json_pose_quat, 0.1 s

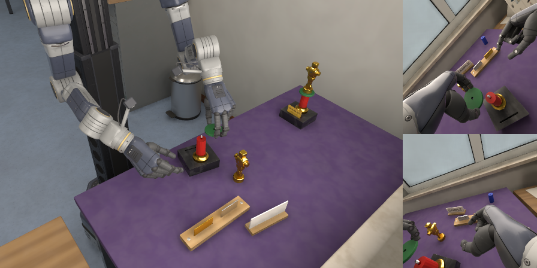R 470 -147 140, 35 74 -57, 91 -42 0, 26, tips 15 18 124, 15 75 126, 6 44 74, -10 40 66, -21 39 60. L 463 28 160, 1 0 -100, -91 41 -1, 50, tips 15 -13 125, 24 -79 126, 6 -79 125, -10 -42 56, -22 -42 51. Base. Camera 910 -579 774, -48 59 -65, 75 66 5
{"right": {"position": [0.470, -0.147, 0.140], "rotation": [0.248, -0.748, -0.477, -0.390], "gripper": 0.026, "thumb": [0.015, 0.018, 0.124], "index": [0.015, 0.075, 0.126], "middle": [0.006, 0.044, 0.074], "ring": [-0.010, 0.040, 0.066], "little": [-0.021, 0.039, 0.060]}, "left": {"position": [0.463, 0.028, 0.160], "rotation": [0.004, -0.544, 0.839, 0.000], "gripper": 0.050, "thumb": [0.015, -0.013, 0.125], "index": [0.024, -0.079, 0.126], "middle": [0.006, -0.079, 0.125], "ring": [-0.010, -0.042, 0.056], "little": [-0.022, -0.042, 0.051]}, "base": [0.000, 0.000, 0.000]}

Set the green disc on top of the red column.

{"left": {"position": [0.447, 0.005, 0.161], "rotation": [0.000, -0.529, 0.848, -0.001], "gripper": 0.035, "thumb": [0.016, -0.029, 0.123], "index": [0.023, -0.071, 0.125], "middle": [0.006, -0.072, 0.124], "little": [-0.021, -0.041, 0.051]}}
